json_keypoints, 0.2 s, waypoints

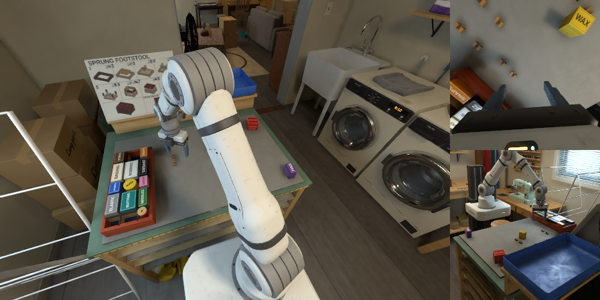R 583 170 118, 0 0 -100, -55 -83 0, 79. Base. Camera 0 127 715, 65 -20 -73, -30 -95 0
{"arm": {"points": [582.5, 169.3, 238.1, 610.3, 211.1, 118.4, 555.2, 128.6, 117.9]}, "base": [0.0, 0.0, 0.000]}

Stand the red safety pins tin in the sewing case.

{"arm": {"points": [602.2, 116.4, 237.7, 629.4, 158.4, 117.9, 577.2, 74.0, 117.6]}, "base": [0.2, 0.0, 0.000]}
